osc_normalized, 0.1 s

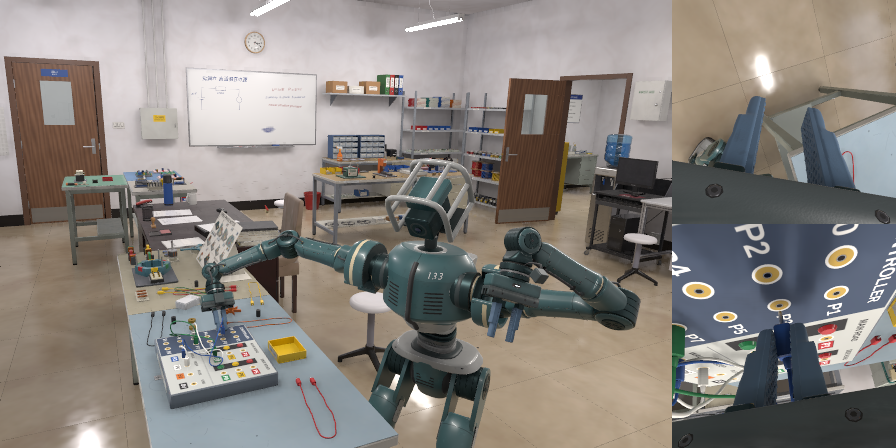R 305 -631 83, 32 57 -76, -87 49 0, 12. L 389 330 376, 44 0 -90, 50 -83 25, 30. Base. Camera 1411 595 846, -80 -55 -23, -57 82 2

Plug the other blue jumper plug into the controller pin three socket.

[0.000, 0.000, -0.015, 0.000, 0.000, 0.000, 1.00, 0.000, 0.000, 0.000, 0.000, 0.000, 0.000, 0.46, 0.000, 0.000, 0.000]
